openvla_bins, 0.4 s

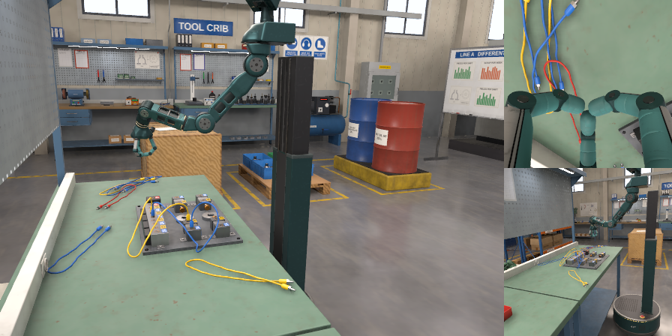R -516 -51 1823, 0 97 24, 65 18 -73, 6, tips 0 -13 134, 9 5 132, -9 5 133. Base. Camera 1414, 2 -97 -24

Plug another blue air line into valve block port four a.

91 134 122 128 151 135 28 128 123 132 136 132 134 121 133 133 128 128 128
